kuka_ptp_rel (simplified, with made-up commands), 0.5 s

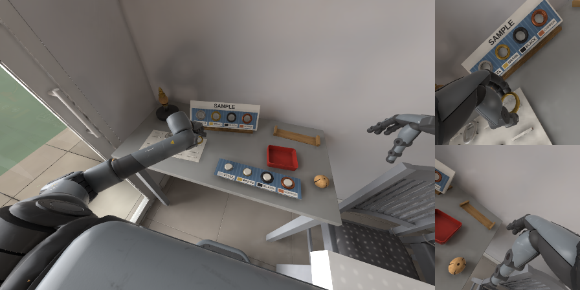R joints 38 111 -42 103 -79 47 -166, 533 -395 252, -1 1 -100, 100 -3 -1, 96, tips 17 -13 122, 29 106 123, 6 107 124, -18 107 121. L joints 15 52 -34 115 23 -69 52, 564 243 46, -1 0 -100, -100 -6 1, 48, tips 17 -14 123, 26 -78 125, 6 -79 124, -13 -40 61. Torso joints 696. Base. Camera 124 21 595, 61 17 -78, 26 -96 0

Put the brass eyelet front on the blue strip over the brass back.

R: PTP_REL {A1 0.08, A2 -0.07, A3 0.09, A4 0.06, A5 -0.18, A6 0.17, A7 0.18}
L: PTP_REL {A1 3.81, A2 -5.96, A3 -8.32, A4 8.05, A5 -5.35, A6 -8.31, A7 2.49}
L: GRIP(33.8)
L: SET_ring({ring_x 0.0, ring_y -1.0, ring_z -1.0})
